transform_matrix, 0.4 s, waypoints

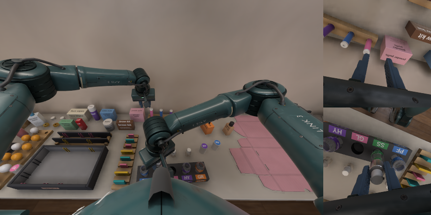R 283 13 967, 0 0 -100, -56 83 0, 28. L 586 91 1006, 30 3 -95, -6 100 1, 33. Base. Head 0 41. Camera 113 0 1405, 75 0 -66, 0 -100 0
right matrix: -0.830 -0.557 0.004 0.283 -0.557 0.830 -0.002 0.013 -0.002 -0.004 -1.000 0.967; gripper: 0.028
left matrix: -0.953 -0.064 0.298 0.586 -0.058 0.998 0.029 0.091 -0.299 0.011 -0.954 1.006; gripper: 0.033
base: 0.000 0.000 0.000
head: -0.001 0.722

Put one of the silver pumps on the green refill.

right matrix: -0.831 -0.556 0.004 0.284 -0.556 0.831 -0.003 0.014 -0.002 -0.004 -1.000 0.960; gripper: 0.020
left matrix: -0.952 -0.064 0.298 0.585 -0.058 0.998 0.029 0.091 -0.299 0.010 -0.954 1.006
